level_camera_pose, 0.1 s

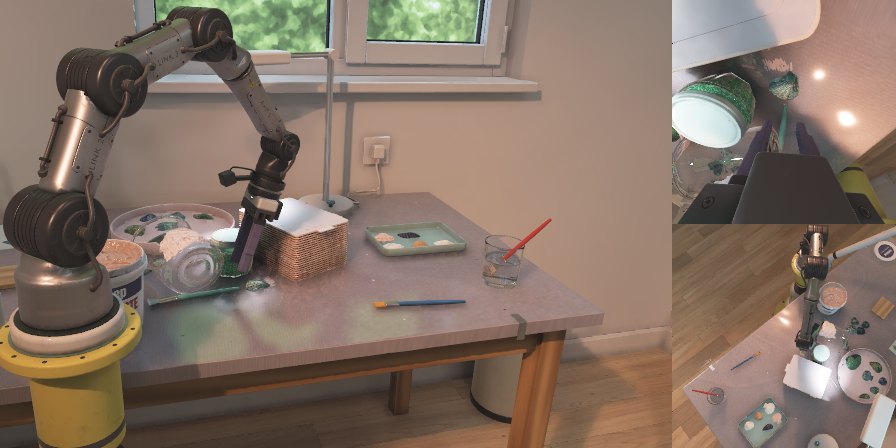R -166 479 1077, -30 94 -15, 44 0 -90, 35. Camera 541, 1 34 94, 100 -4 0
R459620519470594485544500410035

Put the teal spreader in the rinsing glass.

R458622519470594485544500410035
